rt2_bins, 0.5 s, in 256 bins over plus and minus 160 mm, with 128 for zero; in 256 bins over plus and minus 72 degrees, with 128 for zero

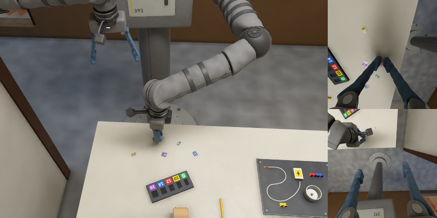R 400 -115 316, 0 0 -100, 5 -100 0, 124. L 524 12 32, -1 -4 -100, -99 13 0, 8. Camera 1115 37 1014, -59 0 -81, 2 100 -2

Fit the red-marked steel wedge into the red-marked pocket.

0 128 128 128 128 128 128 0 182 141 133 120 128 200 244
